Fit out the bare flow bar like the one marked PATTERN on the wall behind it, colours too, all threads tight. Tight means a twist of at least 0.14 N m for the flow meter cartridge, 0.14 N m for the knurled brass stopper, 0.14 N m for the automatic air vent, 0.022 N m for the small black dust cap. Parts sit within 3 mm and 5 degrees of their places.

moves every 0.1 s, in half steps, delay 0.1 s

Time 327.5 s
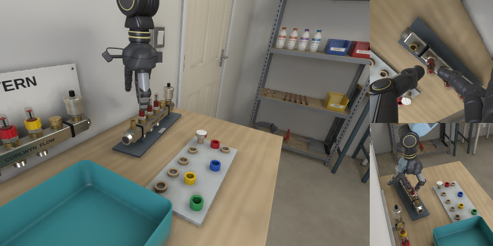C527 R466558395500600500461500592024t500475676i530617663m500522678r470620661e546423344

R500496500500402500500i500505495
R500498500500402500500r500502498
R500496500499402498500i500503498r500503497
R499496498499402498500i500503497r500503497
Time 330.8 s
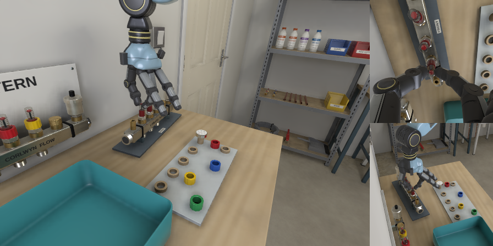C527 R466558395500600500579501439011t500482676i530623658m500516678r470624658e572445380

R500500500500544500500t500512495i500492506m500484493r500492506e480468472
R500500500500576500500i500492506m500484494r500492506
R502498499500590500500i500492506r500492506
R500498500500592500500i500492505r500492505
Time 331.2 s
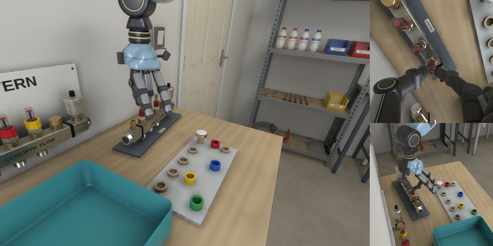C527 R466558395500600500551500414009t500483675i530613666m500515677r470614665e569441376

R500500500500592500500i500492505r500492505
R500500500501594502500i500492505r500492505
R500500500501596502500i500492505r500492505
R500500500500596500500i500492504r500492504
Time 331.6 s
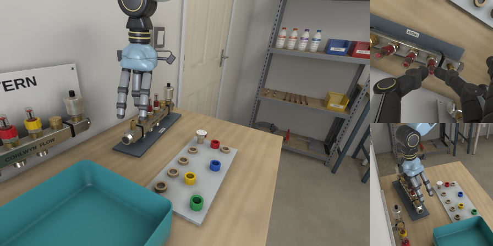C527 R465558395500600500486500401009t500483675i530604672m500515677r470605671e565435370

R500500500500596500500e481482474
R500500500500596500500
R500500500500596500500i500496501r500496502
R500500500500596500500
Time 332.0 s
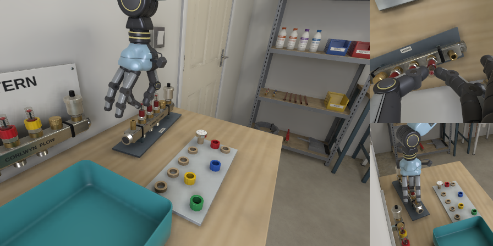C527 R465558395500600500426500433009t500483675i530597675m500515677r470598675e561431364

R501500502500596500500
R501500502500596500500
R501500502500598500500
R501500502502598499500e476486468
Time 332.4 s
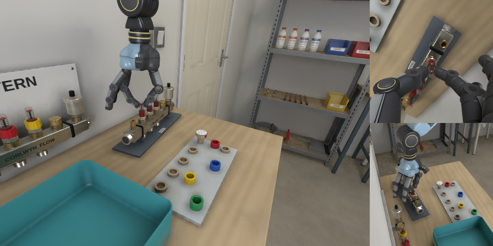C527 R465558395500600499400500497009t500483675i530594676m500515677r470595676e556427358

R503500500502600499500
R501500502500598500500
R501498502501568502500
hold
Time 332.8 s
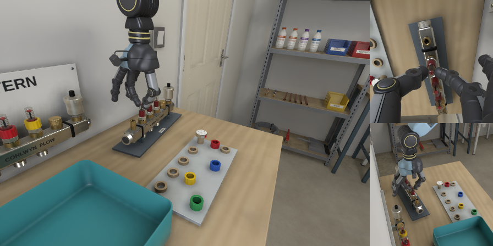C527 R465558395500600500422500562009t500483675i530594676m500515678r470595677e551424351

R503498500500504500500
hold
Rt500509496m500486494
Rt500504499m500494498
Rt500499500m500500501
Rm500501500
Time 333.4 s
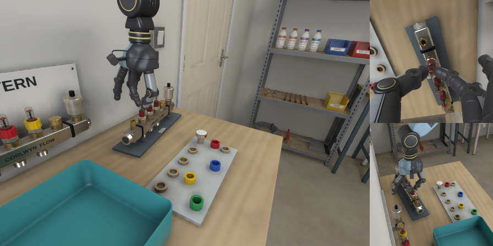C527 R465558395499600500425500567010t500482676i530594676m500516678r470595677e550423349

R501500502t500499500
Rt500499500m500500499
Rt500497500i500504498m500502500r500504498
Rt500493500i500510495m500506500r500510495
Rt500490500i500516492m500510500r500517491
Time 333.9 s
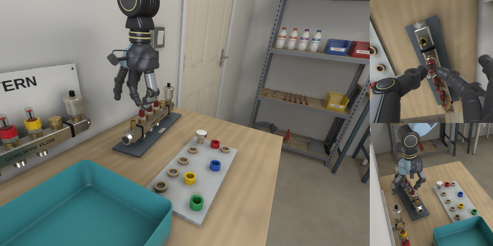C527 R465558395500600500425500566014t500480676i530594676m500518678r470595676e550423349

Rt500490500i500521488m500510500r500521487
hold
Ri500513491r500509493
Rt500498500i500508493r500506495
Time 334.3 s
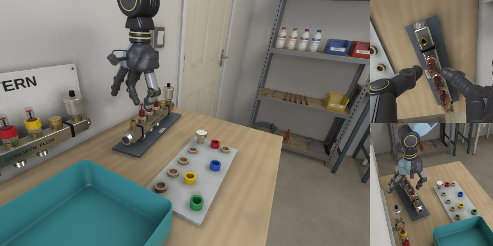C527 R465558395500600500425500566034t500471676i530615665m500528678r470616664e550423349

Ri500506495r500506495
R500500500500498500500
R500498500500476500500i500505496r500503497
R500498500500446500500i500502498
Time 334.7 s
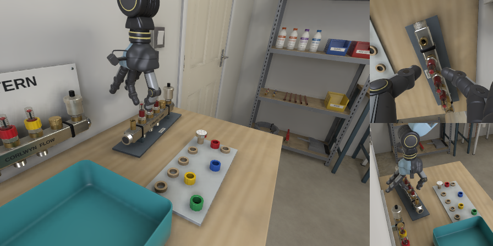C527 R465558395500600500425500566037t500469676i530622659m500529678r470623659e550423349

R502496499500428500500r500502498
R500496500500424500500i500502498r500504497
R500496500502424499500e523512531
R500500500502426499500r500502498
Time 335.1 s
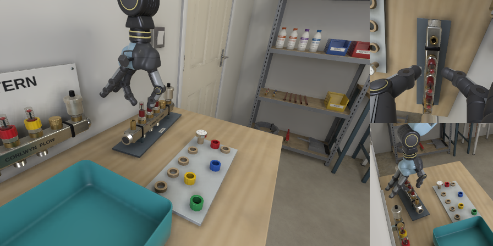C527 R466557395500600500403500526037t500469676i530622659m500529678r470623659e553424353

R500518500499448498500
R500538500
R499552498500496500500
R500552500
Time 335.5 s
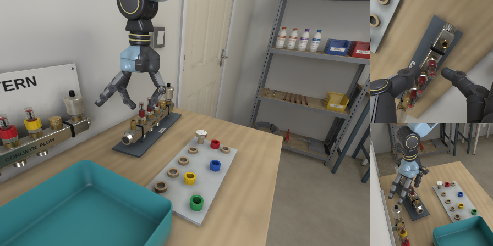C527 R466561395500600500401500489037t500469676i530623659m500529678r470625657e555428359

R502542499
R500530500
R500518500
hold
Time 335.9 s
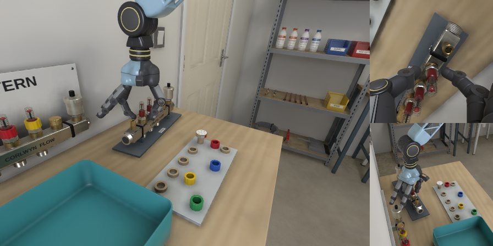C527 R466570395500600500401500489037t500469676i530623659m500529678r470625657e553433360

hold
Rt500501500i500502498m500499500
Rt500505500m500495500
hold
Rt500505500i500502498m500495500
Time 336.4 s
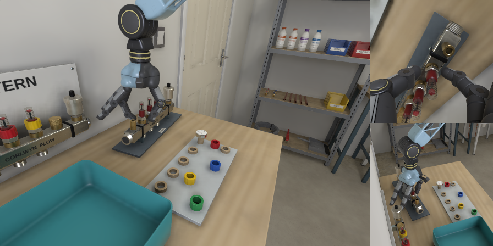C527 R465571395500600500401500489035t500470676i530623659m500528678r470625657e552433360

Rt500505500m500495500
Rt500505500m500495500
Rt500505500m500499500
Rt500501500m500498499
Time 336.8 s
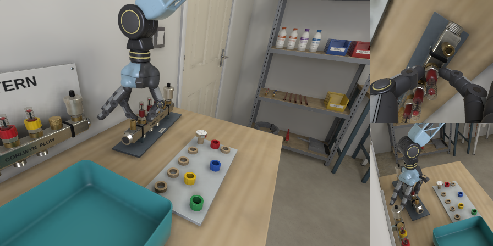C527 R465571395500600500401500489025t500475676i530622660m500523679r470625657e552433360

Rt500506498i500502498m500488496r500498502
Rt500514494i500498501m500475490r500493506
R502500499500502500500t500521491i500494505m500465484
R502500499500532500500t500521491i500493506m500467485r500492506
R502500499500570500500i500494504r500492506
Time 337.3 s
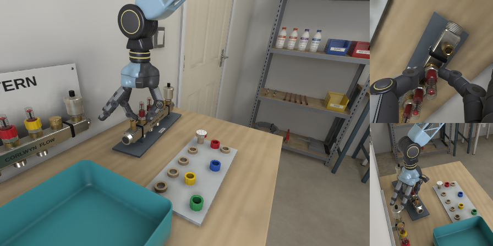C527 R465571395500600500401500489020t500478675i530617664m500521678r470620661e552433360

R503500500500594500500i500495504r500492506
R503500500500602500500i500495503r500492505
R503500500500596500500i500494504r500492505
R502500499500580500500r500492505
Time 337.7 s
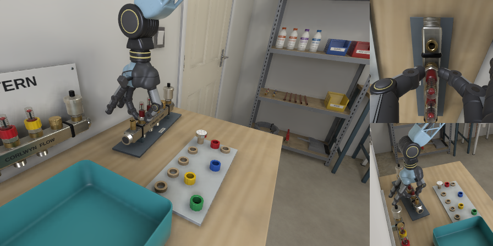C527 R465571395499600500412499547019t500478675i530610669m500520677r470611668e548430354

R503500500500564500500i500495503r500492505
R501500502499552498500r500492504
R501500502499536498500
R500500500500518500500t500521491i500498501r500496502
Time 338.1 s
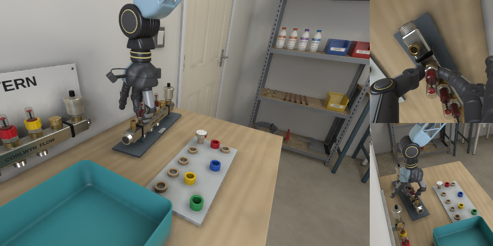C527 R465571395499600500444500583019t500478675i530604672m500520677r470601674e544429349

Ri500498501r500496502
hold
Ri500498501
Rt500511496i500499500m500483494r500500499
Rt500501500i500501500m500499500r500502499
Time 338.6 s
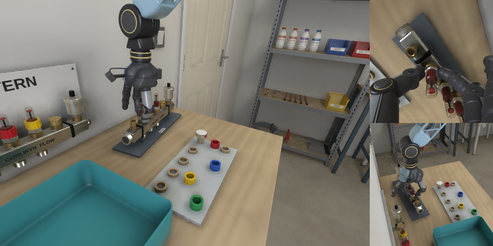C527 R465571395499600500450500586019t500478675i530601674m500520677r470595676e543429348

Rt500499500m500501500
hold
Rt500499500
Rm500500499
Rt500495500i500501499m500504500r500502499
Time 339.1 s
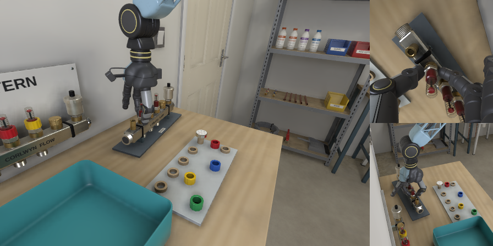C527 R466570395499600500451500587024t500476676i530603673m500523678r470597675e543429348

Rt500492500i500507495m500508500r500514492
Rt500490500i500516488r500517490
Rt500491500i500516489m500504500r500516490
Ri500514490r500515489
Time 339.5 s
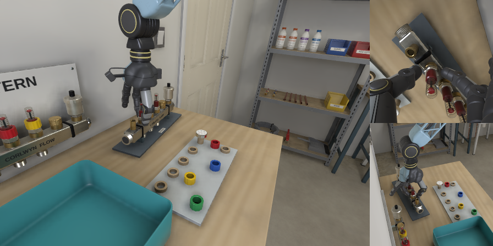C527 R465571395499600500451500587038t500469676i530612667m500529678r470610668e543429348

Rt500499500i500509493r500511491
R503490500t500502500r500508493
R503474500t500503500i500503497
R500458500r500502498e515480496
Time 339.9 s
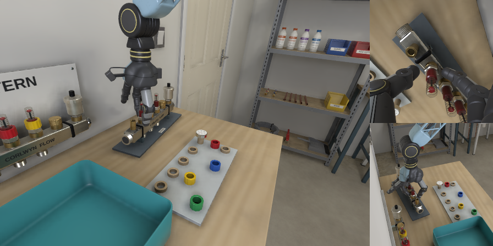C527 R466569395500600500451500587041t500466676i530623658m500530678r470623658e543429348

R500448500e516476494
R508438501t500496500i500503497m500505500e522466489
R526424500t500494500i500504496m500507500e536452484
R551426496t500494500e550442482
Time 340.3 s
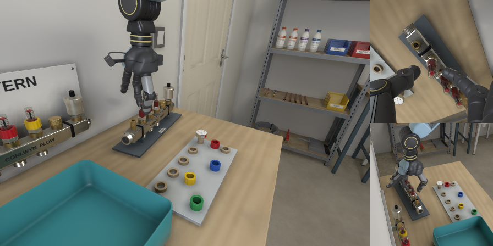C527 R467558395499600500451499587042t500466676i530622660m500532678r470624657e547423346

R580448493e558438483
R597478492499500498500i500503497e561446489
R606502493
R604522494
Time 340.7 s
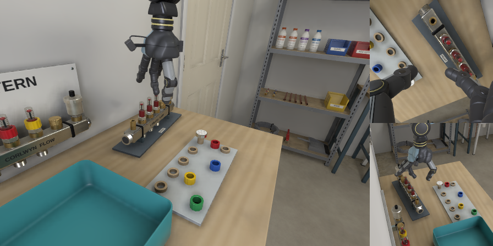C527 R483549394499600500451499587052t500462676i530621660m500537678r470624657e559411342

R601534494
R595546492
R590556493i500503497
R577566493
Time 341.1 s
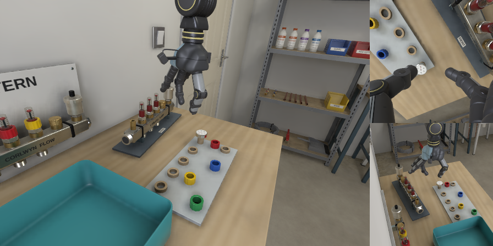C527 R504557392499600500451500587052t500461676i530621660m500537678r470624657e568405342

R561570496
R542564497i500503497
R524552498
R510536500500498500500i500503497
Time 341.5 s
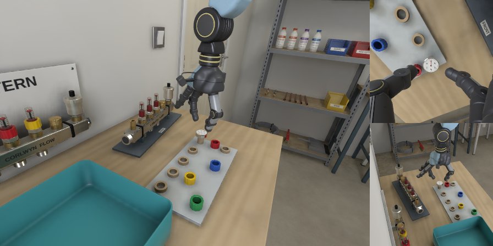C527 R516571391500600500451500587052t500461676i530619662m500537678r470624657e569408347

Ri500503497
Ri500503497
R500498500i500507494
hold
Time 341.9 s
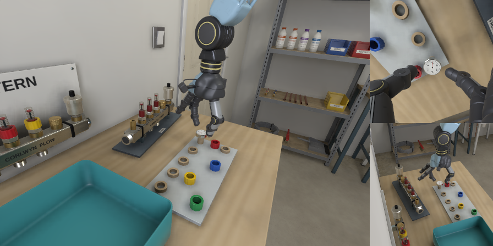C527 R516574391500600500450500587052t500461676i530617663m500537678r470624657e568410349

R500510500i500507494
R500526503
R500536503
R500534503
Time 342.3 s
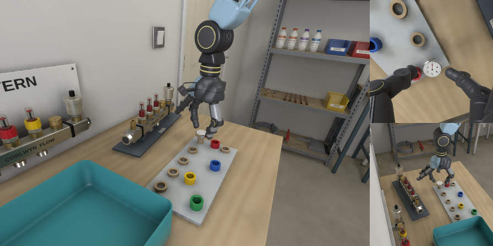C527 R516577392500600500450500587052t500461676i530625657m500537678r470624657e567411350

R500522500
hold
hold
hold
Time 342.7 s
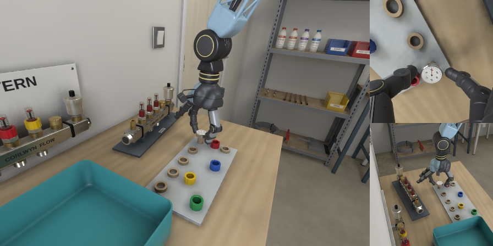C527 R516581392500600500450500587052t500461676i530625657m500537678r470624657e565415352

Rt500503500m500497500
Rt500505500m500495500
hold
Rt500505500m500495500
Rt500505500m500495500
Rt500505500
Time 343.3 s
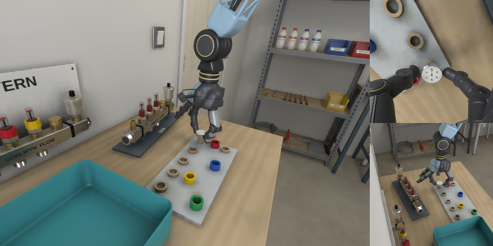C527 R516581392500600500450500587043t500466676i530625657m500532678r470624657e565415352

Rt500505500m500495500
Rt500501500m500501500
Rt500503499i500499501m500493498r500499502
Rt500507498i500495504m500487496r500495504
Rt500511496i500491508m500481494r500493506
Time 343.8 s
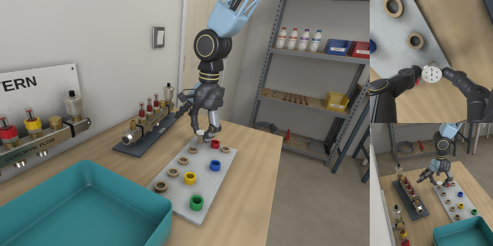C527 R516581392500600500450500587037t500470676i530625657m500530678r470624657e565415352

Rt500511497r500492506
Rt500511497i500492506r500492506
Ri500492506r500492506
Ri500492506r500492505
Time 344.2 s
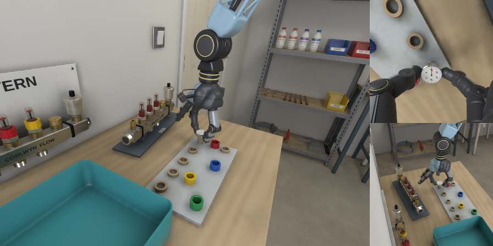C527 R516581392500600500450500587034t500471675i530616665m500528678r470616664e565415352

Ri500492505r500492505
Ri500495503r500492505
R500494500i500498501r500492505
R500482500i500496502r500492505
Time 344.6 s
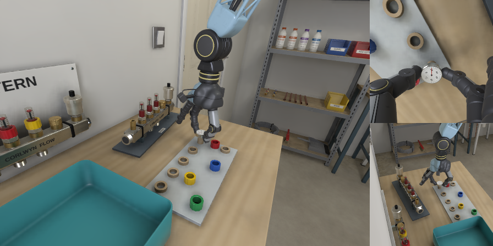C527 R516581392500600500450500587034t500471675i530606671m500528678r470606670e565415352

R502466499r500491504
R502452499
R494436499i500496502r500495502
R480420498500498500500e526462471
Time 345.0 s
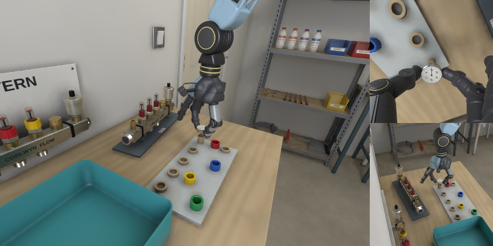C527 R516575392500600500450500587034t500471675i530603673m500528678r470596675e567411349

R458416493500496500500i500496502e517466468
R436424488499496498500e499478470
R418440485499496498500e480494475
R406454487500496500500i500498501e469504481
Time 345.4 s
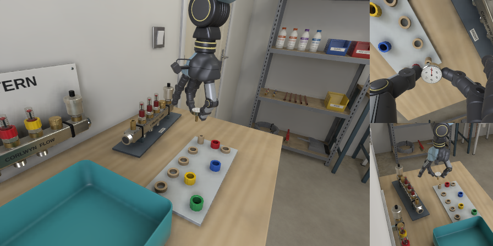C527 R509559390500600500448500586034t500471675i530599675m500528678r470594676e570404343

R402468485500494500500e460516489
R398476483e454522494
R395486483500496500500
R395494483500496500500
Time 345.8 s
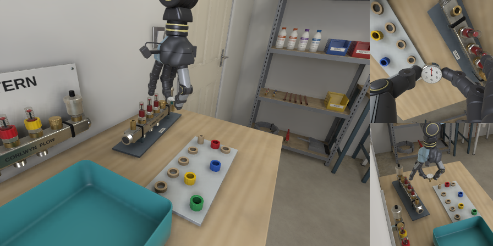C527 R488551387500600500446500584034t500471675i530597676m500528678r470594676e562406340

R402506482500496500500
R410514486501496502500
R429522489501496502500
R452528493
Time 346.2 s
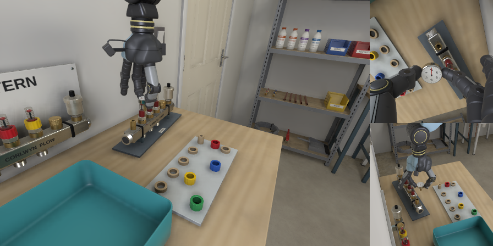C527 R468552384501600500443501582034t500471675i530597676m500528678r470594676e550415340

R476524496501498502500
R493512501
hold
hold
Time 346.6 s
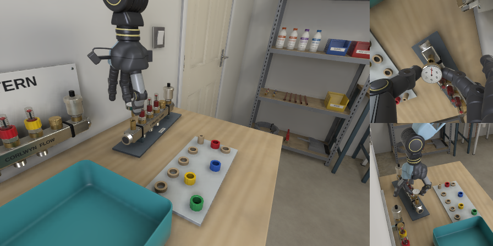C527 R461556383501600500442500581034t500471675i530597676m500528678r470594676e545420340

R497504497
R496508495
R497512497
R500512500
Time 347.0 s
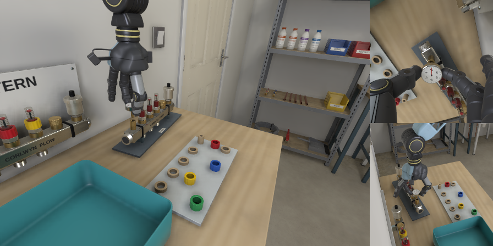C527 R461557382500600500442500581034t500471675i530597676m500528678r470594676e545420340

R503520500
R502528499
R500534500
R500532500
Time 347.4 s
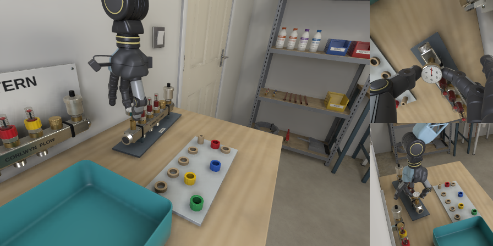C527 R461561382500600500442500581034t500471675i530597676m500528678r470594676e543422341

R500522500
R500512500
hold
R500502500
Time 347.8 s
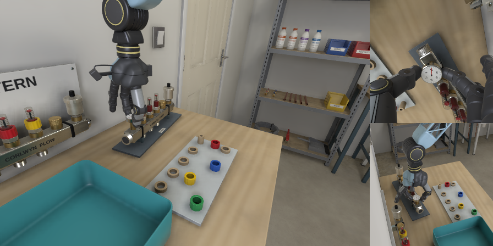C527 R461566382500600500442500581034t500471675i530597676m500528678r470594676e542425342

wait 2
Rt500505499m500491498
Rt500499500m500499500
Rm500501500
hold
Rt500499500m500501500
Rm500501500
Rt500495500i500502499m500505500r500502499
Rt500493500i500514492m500506500r500515492
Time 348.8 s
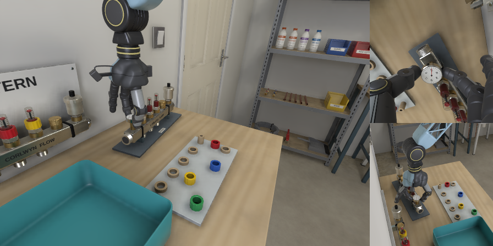C527 R461567382500600500442500581039t500468676i530597676m500530678r470594676e542425342

Ri500517490r500520489
Rt500497500i500516490m500502500r500517490
Ri500513490r500515490
Ri500511491r500512491
